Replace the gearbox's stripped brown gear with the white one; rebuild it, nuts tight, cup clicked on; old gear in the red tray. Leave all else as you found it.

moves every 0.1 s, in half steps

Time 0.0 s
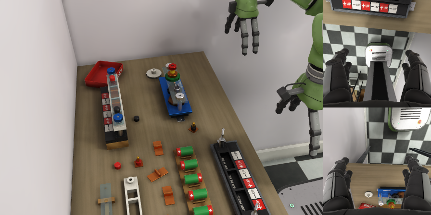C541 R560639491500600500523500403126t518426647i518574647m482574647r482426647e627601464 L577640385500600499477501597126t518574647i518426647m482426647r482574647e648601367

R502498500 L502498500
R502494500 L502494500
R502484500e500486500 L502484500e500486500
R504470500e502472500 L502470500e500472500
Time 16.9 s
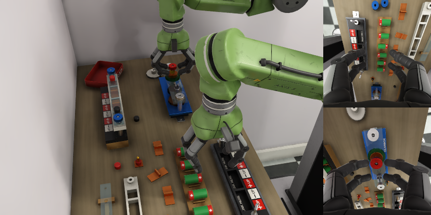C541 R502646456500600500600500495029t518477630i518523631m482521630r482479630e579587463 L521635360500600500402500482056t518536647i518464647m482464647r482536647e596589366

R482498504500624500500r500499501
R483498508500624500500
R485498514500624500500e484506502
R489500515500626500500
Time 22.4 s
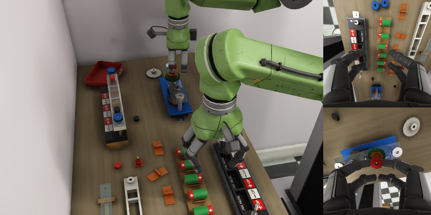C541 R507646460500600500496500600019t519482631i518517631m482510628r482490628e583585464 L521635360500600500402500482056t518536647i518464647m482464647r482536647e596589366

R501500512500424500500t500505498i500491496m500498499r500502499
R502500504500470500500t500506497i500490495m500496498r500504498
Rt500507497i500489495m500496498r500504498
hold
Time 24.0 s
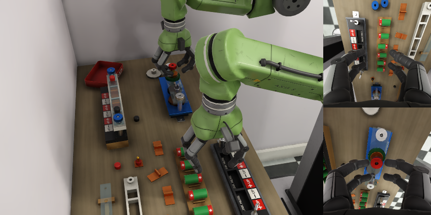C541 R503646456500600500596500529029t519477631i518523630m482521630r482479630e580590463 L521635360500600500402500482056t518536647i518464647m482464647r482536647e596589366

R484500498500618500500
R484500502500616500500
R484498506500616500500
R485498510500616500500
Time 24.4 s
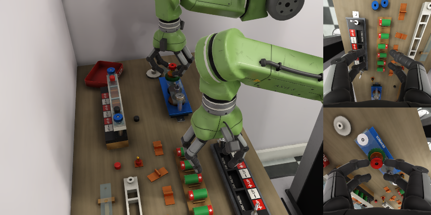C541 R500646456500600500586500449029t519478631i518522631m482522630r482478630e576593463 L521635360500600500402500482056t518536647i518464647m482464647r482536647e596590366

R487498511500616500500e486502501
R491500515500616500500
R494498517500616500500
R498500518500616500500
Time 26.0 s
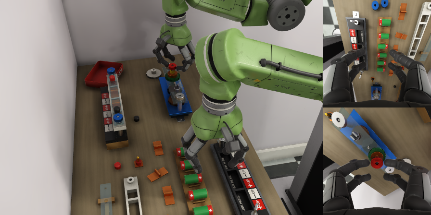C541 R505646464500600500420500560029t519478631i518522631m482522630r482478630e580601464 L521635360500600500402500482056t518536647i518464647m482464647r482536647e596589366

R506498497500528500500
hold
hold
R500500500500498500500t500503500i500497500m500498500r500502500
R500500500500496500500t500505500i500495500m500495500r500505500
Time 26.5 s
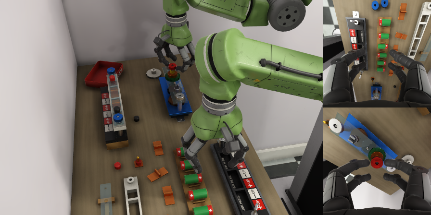C541 R505646464500600500423500564028t519478631i518522631m482521630r482478630e580601464 L521635360500600500402500482056t518536647i518464647m482464647r482536647e596589366

R502498500500494500500t500505500i500495500
R502498502500494500500t500501500i500495500m500495500r500505500
R500498502500494500500t500499499i500499499m500499500r500501500
R500500502500486500500t500501498i500495497m500497498r500503498
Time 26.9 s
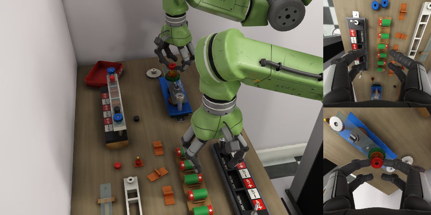C541 R505646464500600500420500561022t519481631i518518631m482516630r482484630e580601464 L521635360500600500402500482056t518536647i518464647m482464647r482536647e596589366

R494500503500448500500t500505497i500491495m500493496r500507496
R488498505498404500500t500507496i500489494m500491495r500510495
R484496504498380500500t500506497r500507496
R484498500500376500500t500508497i500488495m500494498r500506498
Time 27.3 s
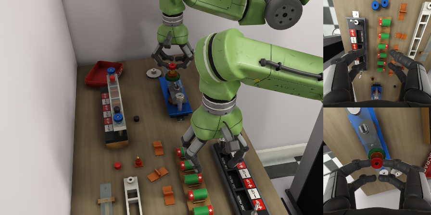C541 R502646465501600500400501509018t519482629i518517630m482509626r482492626e577600464 L521635360500600500402500482056t518536647i518464647m482464647r482536647e596589366

R483498496500376502500i500487495
R485496491498376502500m500497500
R487498489498374500500t499508497r500502500e488482499
R488498485500374500500
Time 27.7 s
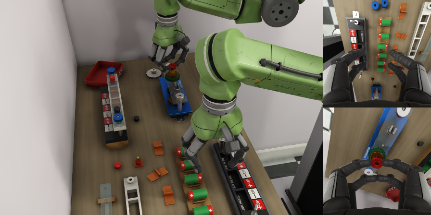C541 R499646463501600500430500429018t519483630i518517631m482506626r482493626e574597464 L521636360500600500402500482056t518536647i518464647m482464647r482536647e596589366

R492498483500376502500t500506497i500488495m500499500r500501500
R498498482500376502500t500505498i500490496m500501501r500499501
R502498482500376500500t500504498i500492497m500503502r500497502
R506500481500374500500t500503498i500494497m500504502r500496502
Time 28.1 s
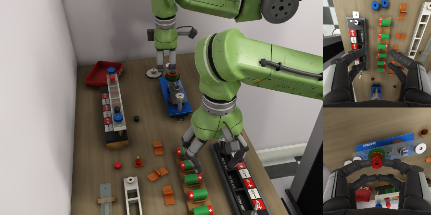C541 R498646459500600500510500400018t518483631i518517631m482508627r482492627e573595463 L521636360500600500402500482056t518536647i518464647m482464647r482536647e596588366

R508500483498374500500t500502499i500495498m500504502r500496502
R513498485498376500500
R517498488500376502500t500504499i500493497m500501500r500499500
R519500490500374502500t500506497i500490495m500497498r500503498
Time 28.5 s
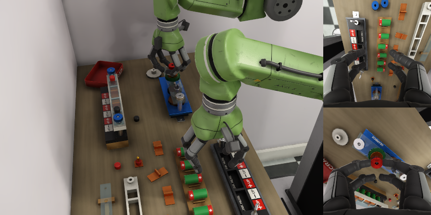C541 R500646456500600500583500444019t518482631i518517631m482511629r482489629e576593463 L521635360500600500402500482056t518536647i518464647m482464647r482536647e596588366

R520500494500374500500t500507496i500488494m500495497r500505497
R520498498500376500500t500508496i500488494m500494497r500506497
R520498504498376500500i500487494
R519498508498376500500
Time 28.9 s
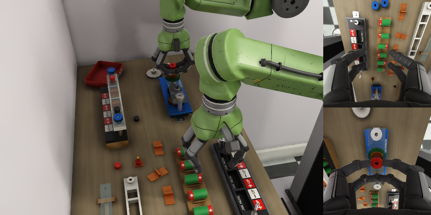C541 R503646456500600500596500529018t518483630i518516631m482507626r482493626e580591463 L521635360500600500402500482056t518536647i518464647m482464647r482536647e596588366

R517498510500376500500t500507497i500489495m500499500r500501500
R515498513500376500500t500506498i500490496m500501501r500499501
R512498517500374500500t500505498i500492496m500502501r500498501
R508500519500374500500t500503499i500493497m500503502r500497502
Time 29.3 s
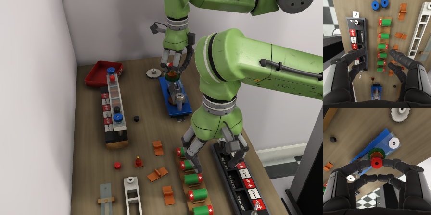C541 R506646458500600500539500592018t518483631i518517631m482507627r482492627e583588464 L521635360500600500402500482056t518536647i518464647m482464647r482536647e596588366

R504500520500374500500i500494498m500504502r500496502
R502498518500384500500t500502499i499495498m500504502r500496502
R501500512500424500500i499496498
R500500504i499495497
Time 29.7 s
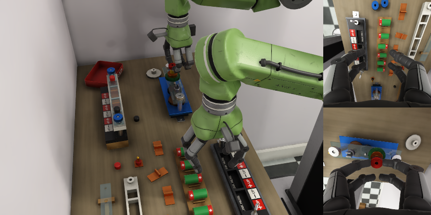C541 R506646462500600500465500594019t518482631i518517631m482511629r482488629e583585464 L521635360500600500402500482056t518536647i518464647m482464647r482536647e596588366

R502500500500494500500t500505498i499492496m500498499r500502499
Rt500507497i499489495m500495497r500505497
Rt500508496i499487494m500493496r500508496
Rt500506497i499490495m500496498r500504498
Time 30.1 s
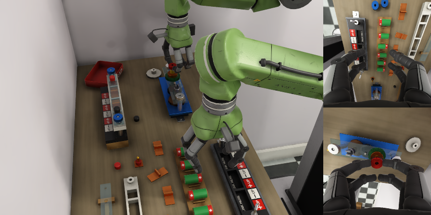C541 R506646462500600500462500593018t518483631i518517631m482508627r482492627e583585464 L521635360500600500402500482056t518536647i518464647m482464647r482536647e596588366

R502498500500502500500t500502499i500497499m500501501r500499501
R504498498500512500500t500499500i500501500m500504502r500495502
R503498492500550500500t500498500i500501500m500505502r500494502
R505500485500590500500t500498500i500502500m500505502
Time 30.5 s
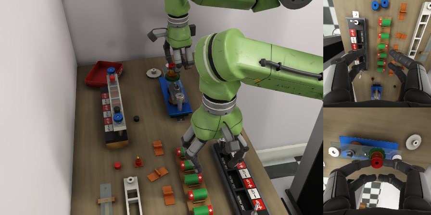C541 R507646461501600500476500597021t518481631i518518631m482510628r482490628e583586464 L521635360500600500402500482056t518536647i518464647m482464647r482536647e596588366

R500500482500612500500t500497500i500502500m500505501r500496501
R498500482500616500500t500495500i500505500m500509501r500492501
R494498484500618500500i500505499m500509501r500492501
R491498487502618500500t500499499i500502499r500493501
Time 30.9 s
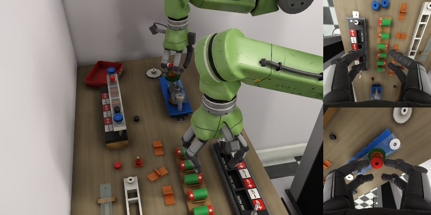C541 R506646458500600500553500584030t518476631i518523631m482518630r482482629e582589464 L521635360500600500402500482056t518536647i518464647m482464647r482536647e596588366

R489500487502618500500r500496501
R487500489500616500500i500499500
R485500495500616500500t500501500
R484498500500618500500
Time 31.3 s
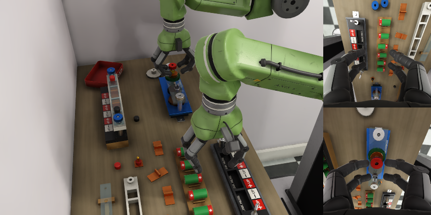C541 R503646456500600500598500518029t518477630i518523631m482521630r482479630e579591463 L521635360500600500402500482056t518536647i518464647m482464647r482536647e596588366

R484498502500618500500
R484498506500618500500
R485498510500618500500
R487500511500616500500
